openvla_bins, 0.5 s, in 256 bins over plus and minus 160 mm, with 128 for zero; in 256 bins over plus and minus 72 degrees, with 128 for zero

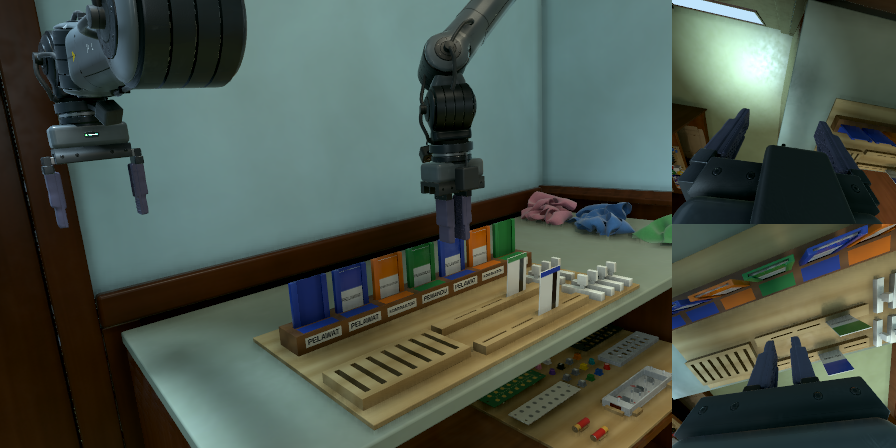R 200 16 814, 9 98 20, 89 -17 43, 22. L -331 -17 687, 9 98 20, 82 -19 54, 94. Base. Camera 349, -9 -98 -20

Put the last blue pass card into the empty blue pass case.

194 132 105 119 26 107 59 128 128 128 128 128 128 255 128 128 128
